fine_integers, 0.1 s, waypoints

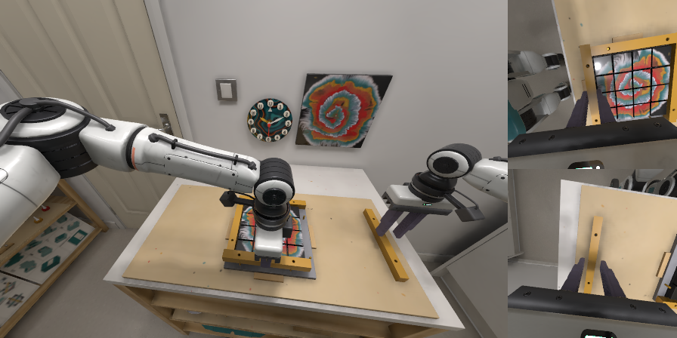R 439 -403 911, 0 0 -100, 12 99 0, 38. L 359 -31 926, 0 0 -100, 99 -11 0, 21. Base. Head 0 38. Camera 156 0 1368, 79 0 -61, 0 -100 0
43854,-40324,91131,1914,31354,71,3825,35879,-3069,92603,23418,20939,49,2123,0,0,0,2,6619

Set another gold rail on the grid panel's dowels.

43814,-40289,91116,1885,31358,59,3825,35906,-3063,92408,23427,20937,51,1226,-1,-5,5,-19,6625
